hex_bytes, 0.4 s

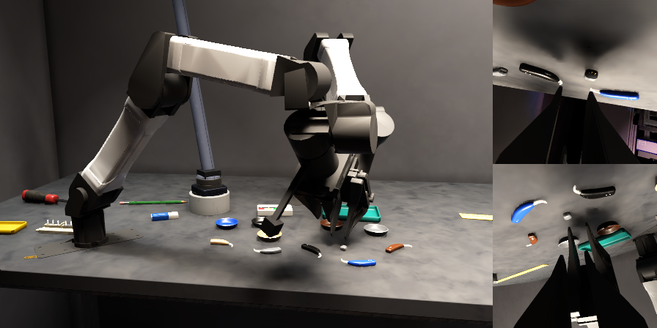R 129 227 685, 36 69 62, -82 -8 57, 19. L 178 287 767, -40 69 -60, 86 6 -50, 24. Camera 321, 0 20 98, 100 0 0

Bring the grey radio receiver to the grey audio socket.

7F77A79A976C8007C0BFE6D35646478F579C992AEA
